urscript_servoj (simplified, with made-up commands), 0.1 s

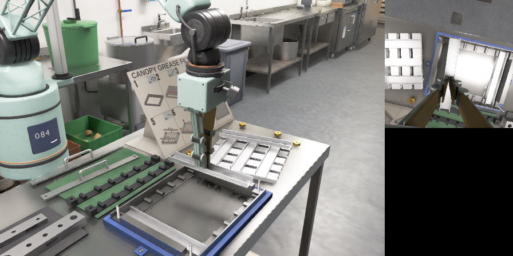R joints -1 46 89 1 47 -5, 886 18 968, -3 1 -100, 8 -100 -1, 11. Torso joints 153. Base. Camera 1357 -640 1422, -56 73 -41, 79 61 0
servoj([-0.0167, 0.7986, 1.5452, 0.0162, 0.8238, -0.0791])
rq_move(240)
set_torso([0.153])
set_base([0.000, 0.000, 0.0000])

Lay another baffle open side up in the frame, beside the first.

servoj([0.0409, 0.8058, 1.5274, -0.0078, 0.8422, -0.0765])
set_base([0.000, 0.000, 0.0002])
